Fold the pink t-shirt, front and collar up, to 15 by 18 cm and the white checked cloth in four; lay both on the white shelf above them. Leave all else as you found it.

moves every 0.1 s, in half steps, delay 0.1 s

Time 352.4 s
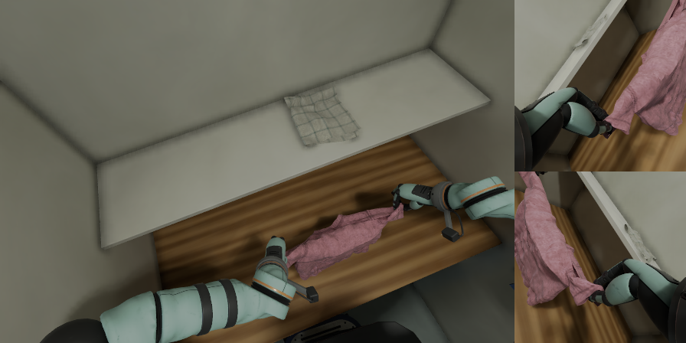C558 R573676325496600504429495570000t513532605i520543605m503543605e660618283 L494676295500600506500506400000t513471605i519458605m504460606e441586247

R505540494500504500500 L499540492e583456533
R501542494 L499542494498498500500e540502538
R497542494500502500500 L497542494e502534540
R500544498500504500500 L502542498e476552536
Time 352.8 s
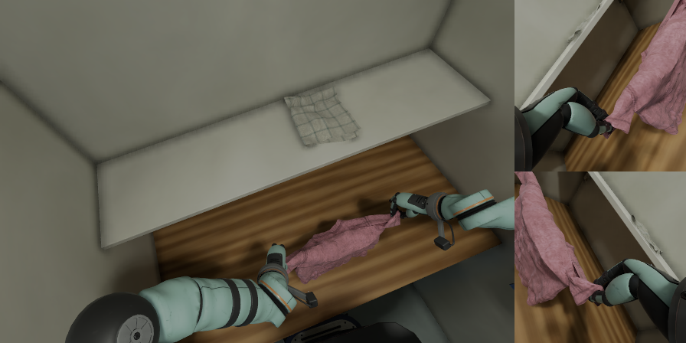C558 R572686323497600503431495572000t513532605i520543605m503543605e659622286 L493686293501600505501505400000t513471605i519458605m504460606e451585255

R508540503 L508536503e471558529
R508536505 L506534505502502502500e469556523
R505530507e493512513 L503528506e470554517
R498526516500496500500 L498526516500504500500e467550509
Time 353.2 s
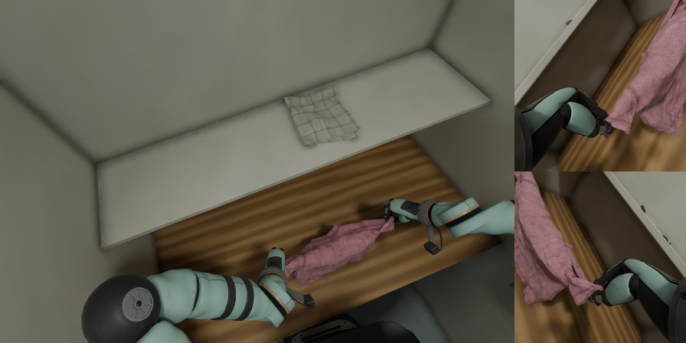C558 R573694325497600504432495573000t513532605i520543605m503543605e658626289 L493694295500600505500505400000t513471605i519458605m504460606e444597260

R493524525 L493524525e473540505
R489524533500496500500 L489524533500504500500e477538504
R486522537502496500500 L484524537500504500500e476538501
R484522539502496500500 L482522538502504500500
